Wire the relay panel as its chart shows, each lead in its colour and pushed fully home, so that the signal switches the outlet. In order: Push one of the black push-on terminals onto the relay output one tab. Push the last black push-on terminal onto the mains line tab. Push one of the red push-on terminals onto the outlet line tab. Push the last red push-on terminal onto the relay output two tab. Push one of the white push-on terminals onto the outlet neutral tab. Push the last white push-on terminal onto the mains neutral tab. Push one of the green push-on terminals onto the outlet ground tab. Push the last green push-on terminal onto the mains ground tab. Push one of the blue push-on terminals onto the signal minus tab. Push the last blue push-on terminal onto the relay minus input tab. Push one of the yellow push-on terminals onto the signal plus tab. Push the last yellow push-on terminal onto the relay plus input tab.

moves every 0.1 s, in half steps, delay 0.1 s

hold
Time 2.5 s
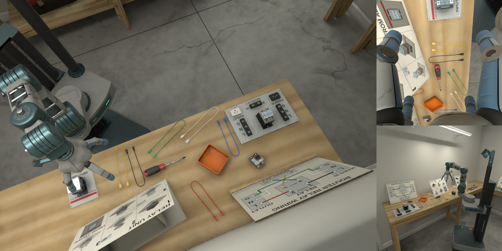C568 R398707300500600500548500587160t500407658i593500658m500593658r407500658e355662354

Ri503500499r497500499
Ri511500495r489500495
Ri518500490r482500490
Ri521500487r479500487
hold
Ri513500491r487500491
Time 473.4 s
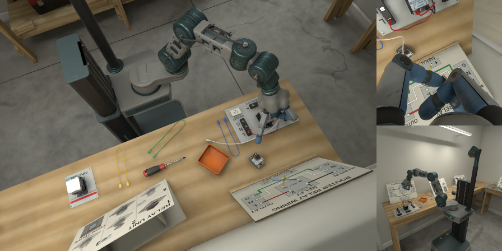C568 R569722343537589472564454439000t500493633i477500598m500513631r374500636e490668408

hold
hold
hold
hold
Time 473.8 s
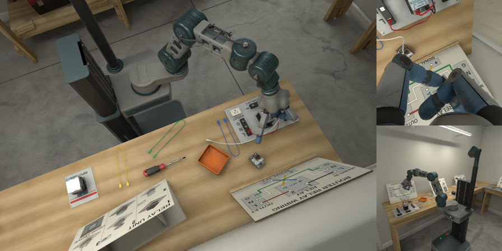C568 R569722343537589472564454439000t500493633i477500598m500513631r374500636e490668408

hold
hold
hold
hold
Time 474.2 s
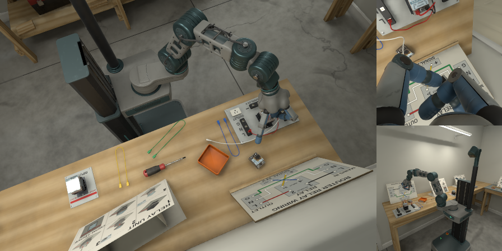C568 R569722343537589472564454439000t500493633i477500598m500513631r374500636e490668408

hold
hold
hold
hold
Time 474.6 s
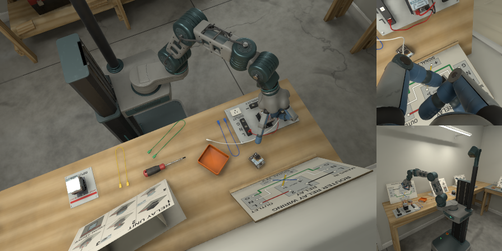C568 R569722343537589472564454439000t500493633i477500598m500513631r374500636e490668408

hold
hold
hold
hold
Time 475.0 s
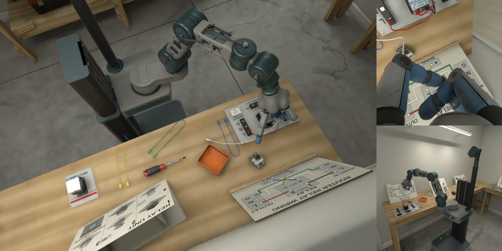C568 R569722343537589472564454439000t500493633i477500598m500513631r374500636e490668408

hold
hold
hold
hold
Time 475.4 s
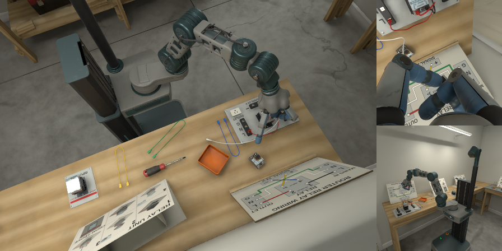C568 R569722343537589472564454439000t500493633i477500598m500513631r374500636e490668408

hold
hold
hold
hold
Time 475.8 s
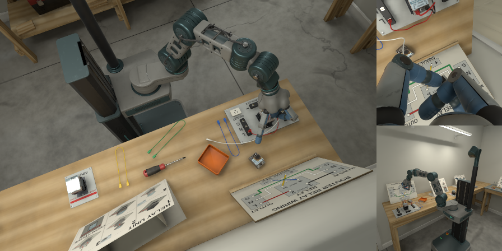C568 R569722343537589472564454439000t500493633i477500598m500513631r374500636e490668408

hold
hold
hold
hold
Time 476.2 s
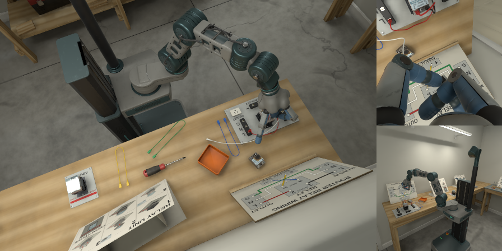C568 R569722343537589472564454439000t500493633i477500598m500513631r374500636e490668408

hold
hold
hold
hold
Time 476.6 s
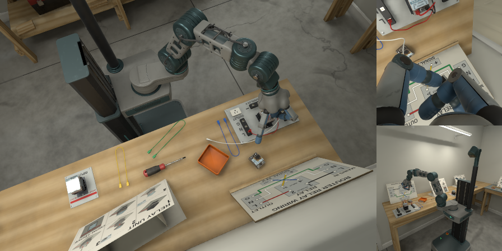C568 R569722343537589472564454439000t500493633i477500598m500513631r374500636e490668408

hold
hold
hold
hold
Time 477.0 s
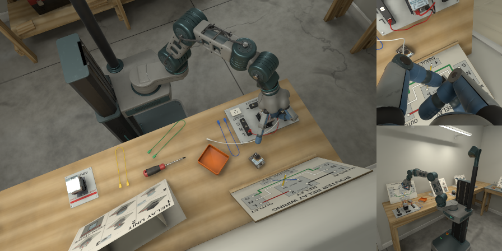C568 R569722343537589472564454439000t500493633i477500598m500513631r374500636e490668408

hold
R491492502
R481484505501498502500
R463470511501496502500
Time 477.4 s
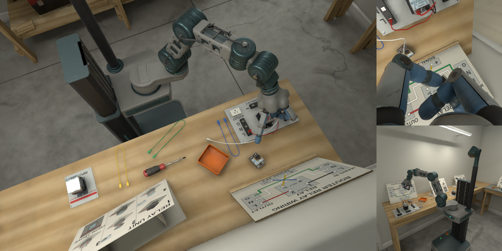C568 R568721344537589472564454439000t500493633i477500598m500513631r374500636e489668408

R450462517501496504500
R444462526501494507500
R446474541500490510500
R451492557503486513500
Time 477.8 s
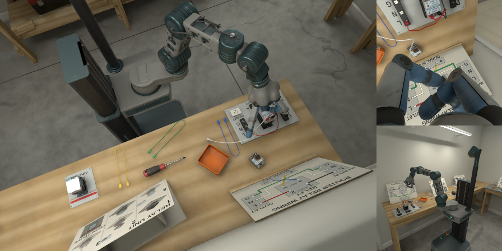C568 R557714348535590474568456442000t500493633i477500598m500513631r374500636e483665413

R455506572502482516500
R462524574499478518500
R471540569498474520500
R479560557493470521500
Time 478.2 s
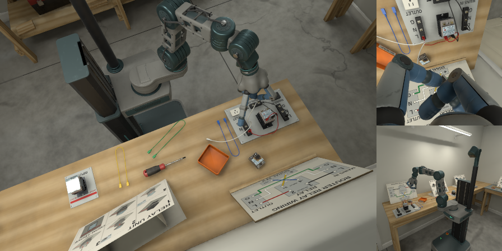C568 R548717363529593479580464452000t500493633i477500598m500513631r374500636e476663422

R488578546489466519500
R494590541485464520500
R497594538483462521500
R499596537482460519500
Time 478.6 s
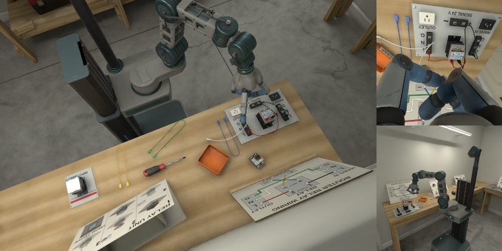C568 R546733372521595477594473477000t500493633i477500598m500513631r374500636e474663430

R499594537480462516500
R495592542476464514500
R495588548473466514500
R493584549472468512500
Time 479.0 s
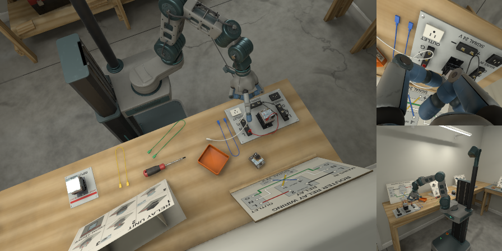C568 R545753380518593468598484507000t500493633i477500598m500513631r374500636e477664434

R493582549470470511500
R490576552468476508500
R488570553467482503500e531526552
R485560555465488497500
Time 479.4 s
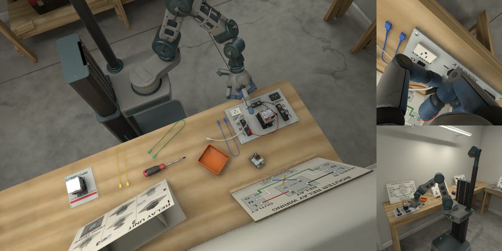C568 R543770390519586452596495529000t500493633i477500598m500513631r374500636e481666440

R481554556464492493500
R483550552465494492500
R485548548468496492500
R487546541474496493500
